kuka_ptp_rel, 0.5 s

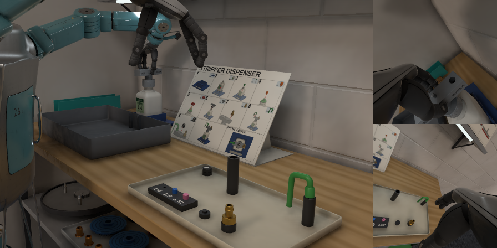R joints 123 61 -75 112 84 -94 50, 502 -281 334, 0 0 -100, 100 0 0, 96, tips 15 -12 123, 21 106 124, 4 106 125. L joints 137 57 -134 59 81 -109 120, 468 626 225, 0 1 -100, 66 -75 -1, 28, tips 16 -24 124, 24 -68 125, 6 -67 125. Torso joints 228. Base. Camera 470 -975 381, 10 97 -23, 100 -10 1

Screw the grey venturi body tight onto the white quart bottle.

R: PTP_REL {A1 -0.05, A2 0.01, A3 -0.01, A4 -0.11, A5 -0.02, A6 0.06, A7 -0.10}
L: PTP_REL {A1 10.79, A2 23.85, A3 8.38, A4 28.23, A5 -19.31, A6 16.86, A7 -45.97}
L: GRIP(13.5)
